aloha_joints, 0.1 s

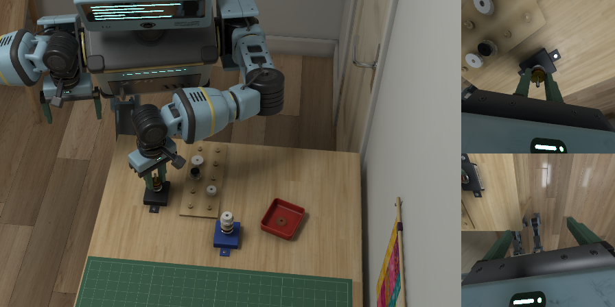R joints 160 49 -83 119 -54 106 -104, 379 -207 176, 0 0 -100, 0 -100 0, 110. L joints 142 7 -89 81 -75 96 -73, 517 -23 61, -1 0 -100, 53 -85 -1, 28. Torso joints 257. Base. Camera 1732 -6 1560, -65 9 -76, 13 99 1
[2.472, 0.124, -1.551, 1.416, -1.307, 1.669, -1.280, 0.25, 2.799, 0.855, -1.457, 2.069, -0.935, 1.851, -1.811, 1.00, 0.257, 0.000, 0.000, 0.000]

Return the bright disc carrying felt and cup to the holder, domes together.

[2.455, 0.128, -1.560, 1.431, -1.322, 1.653, -1.273, 0.00, 2.799, 0.855, -1.457, 2.069, -0.935, 1.851, -1.811, 1.00, 0.257, 0.000, 0.000, 0.000]
